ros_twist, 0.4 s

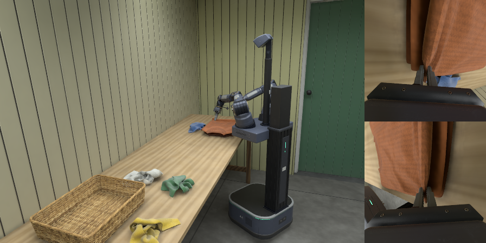R 422 -130 868, -19 54 -82, 52 -65 -55, 8. L 607 -11 869, -1 41 -91, -56 75 34, 8. Base. Camera -1361 1711 1612, 80 -53 -28, -57 -82 -5

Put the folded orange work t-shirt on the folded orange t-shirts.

right_twist: {linear: {x: 0.003, y: -0.006, z: 0.002}, angular: {x: -0.04, y: -0.02, z: 0.00}}
right_gripper: {position: 0.023}
left_twist: {linear: {x: 0.003, y: -0.006, z: 0.002}, angular: {x: -0.04, y: -0.01, z: -0.02}}
left_gripper: {position: 0.023}
cmd_vel: {linear: {x: 0.000, y: 0.000}, angular: {z: 0.000}}
